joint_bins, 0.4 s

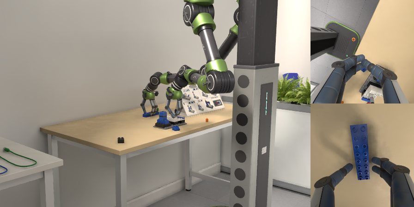R joints -19 27 60 -14 -49 -158, 665 -40 806, 0 0 -100, -100 -4 0, 44, tips 0 -31 145, 12 30 146, -12 30 147. L joints -27 -43 140 -30 -70 -129, 253 192 882, 0 0 -100, 94 35 0, 0, tips 0 6 144, 12 -3 146, -12 -3 146. Torso joints 661. Base. Camera -1076 1775 1310, 67 -72 -17, -73 -68 0

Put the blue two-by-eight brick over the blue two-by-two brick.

128 128 127 128 129 128 60 128 133 128 128 125 128 128 124 128 128 128 128 128 128 128 0 128 128 128 128 128 128 128 128 128 128 128 128 128
